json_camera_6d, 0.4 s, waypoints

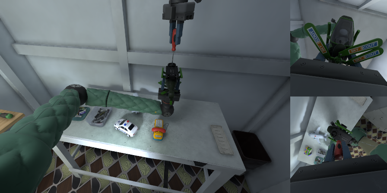R 122 -228 480, 6 79 61, 55 48 -68, 22. L 125 -85 563, -1 -77 -63, -99 -9 12, 57. Base. Head 9 39. Camera 689, 0 -77 -64
{"right": {"position": [0.122, -0.228, 0.480], "rotation": [0.832, -0.379, 0.405, 0.551, 0.484, -0.680], "gripper": 0.022}, "left": {"position": [0.125, -0.085, 0.563], "rotation": [0.155, -0.627, 0.763, -0.988, -0.093, 0.124], "gripper": 0.057}, "base": [0.000, 0.000, 0.000], "head": [0.164, 0.681]}

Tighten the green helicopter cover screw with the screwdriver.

{"right": {"position": [0.122, -0.222, 0.479], "rotation": [0.964, 0.110, -0.243, -0.259, 0.603, -0.754], "gripper": 0.000}, "left": {"position": [0.125, -0.087, 0.560], "rotation": [0.155, -0.631, 0.760, -0.988, -0.091, 0.125], "gripper": 0.047}, "base": [0.000, 0.000, 0.000], "head": [0.165, 0.680]}
